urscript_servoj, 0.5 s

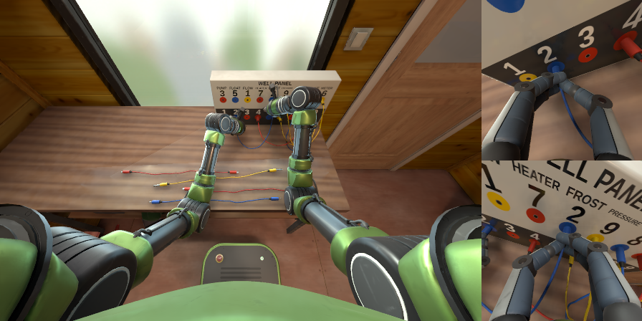R joints -2 30 110 35 -101 66, 723 -144 172, 84 0 -55, 25 -89 38, 0, tips 0 -4 144, 12 0 144, -12 9 148. L joints -16 24 100 25 -81 67, 723 21 67, 84 0 -55, -25 -89 -38, 0, tips 0 5 143, 12 -2 144, -12 -9 147. Torso joints 445. Base. Head 0 56. Camera 106 -1 638, 55 0 -83, 0 -100 0
servoj([-0.0304, 0.5300, 1.9200, 0.6061, -1.7584, 1.1452]) # right
rq_move(255) # right
set_thumb([0.000, -0.004, 0.144]) # right
set_index([0.012, 0.000, 0.144]) # right
set_middle([-0.012, 0.009, 0.148]) # right
servoj([-0.2819, 0.4109, 1.7510, 0.4326, -1.4217, 1.1623]) # left
rq_move(255) # left
set_thumb([0.000, 0.005, 0.143]) # left
set_index([0.012, -0.002, 0.144]) # left
set_middle([-0.012, -0.009, 0.147]) # left
set_torso([0.445])
set_base([0.000, 0.000, 0.0000])
set_head([0.0010, 0.9805])

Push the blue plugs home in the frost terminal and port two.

servoj([-0.0299, 0.5289, 1.9228, 0.6088, -1.7588, 1.1429]) # right
rq_move(194) # right
set_thumb([0.000, -0.024, 0.145]) # right
set_index([0.012, 0.023, 0.147]) # right
set_middle([-0.012, 0.022, 0.146]) # right
servoj([-0.2831, 0.4088, 1.7546, 0.4324, -1.4234, 1.1627]) # left
rq_move(194) # left
set_thumb([0.000, 0.024, 0.146]) # left
set_index([0.012, -0.022, 0.147]) # left
set_middle([-0.012, -0.023, 0.146]) # left
